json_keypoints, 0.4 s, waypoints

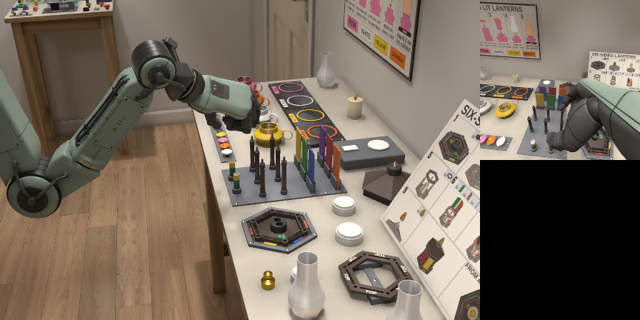R 590 -61 1042, 28 45 -85, 88 -47 4, 36, tips 20 18 148, 20 95 150, 8 52 90, -13 48 80. Base. Camera 132 -1091 1556, 36 80 -47, 90 -43 -3
{"arm": {"points": [556.2, -115.1, 1143.2, 565.5, -47.6, 1040.5, 614.8, -74.1, 1042.9], "thumb": [19.9, 18.4, 148.5], "index": [19.5, 94.7, 150.1], "middle": [7.9, 52.4, 90.0], "ring": [-13.3, 48.4, 80.1]}, "base": [0.0, 0.0, 0.000]}

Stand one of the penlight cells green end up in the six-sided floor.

{"arm": {"points": [553.3, -105.5, 1093.0, 575.3, -32.1, 997.7, 614.7, -57.7, 998.7], "thumb": [19.8, 24.8, 148.5], "index": [19.6, 86.8, 150.1], "middle": [7.8, 52.5, 90.6], "ring": [-13.4, 48.2, 80.5]}}
